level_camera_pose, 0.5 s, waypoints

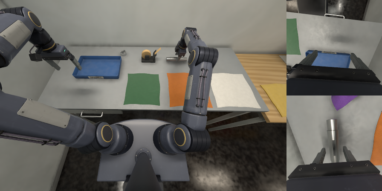R 293 587 670, 0 98 19, 0 19 -98, 58. L -410 399 373, 0 100 0, -100 0 0, 110. Base. Head 0 63. Camera 1489, 0 89 45, 100 0 0
R573647417500598519500519402058 L397600343500600500400500500110 B500500500 E500500

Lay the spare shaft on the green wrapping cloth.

R574653419500598519500519402058
